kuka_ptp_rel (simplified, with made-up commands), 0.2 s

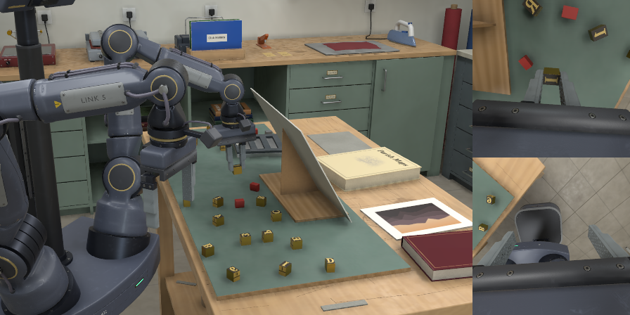R joints -16 14 11 77 -20 99 25, 416 -160 1127, 0 0 -100, 0 -100 0, 110. L joints 18 -12 -19 113 -22 63 -79, 255 449 960, 6 4 -100, -74 -66 -7, 23. Torso joints 434. Base. Camera 930 -982 1587, -40 84 -36, 90 43 0

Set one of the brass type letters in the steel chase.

L: PTP_REL {A1 1.46, A2 0.65, A3 -9.53, A4 -4.00, A5 3.20, A6 -0.85, A7 -18.49}
L: GRIP(0.0)
